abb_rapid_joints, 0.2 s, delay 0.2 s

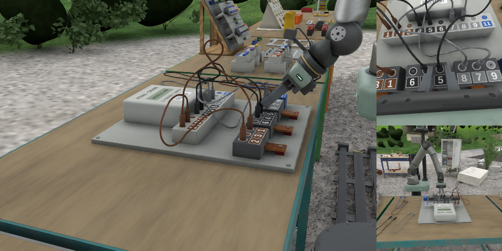R joints -66 30 1 129 -92 40 151, 352 360 880, 70 2 -71, 1 -100 -2, 22. Torso joints 503. Base. Camera 195 1307 1170, 34 -87 -35, -93 -36 -1
MoveAbsJ [-65.6,30.3,0.9,128.8,-92.2,40.0,150.8], vmax, fine, tool0;
g_MoveTo 21.5;
Set_torso [502.9];
Set_base [0.0,0.0,0.0];

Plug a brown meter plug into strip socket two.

MoveAbsJ [-65.1,19.2,4.3,127.3,-73.0,45.3,129.6], vmax, fine, tool0;
Set_base [0.0,0.1,0.0];
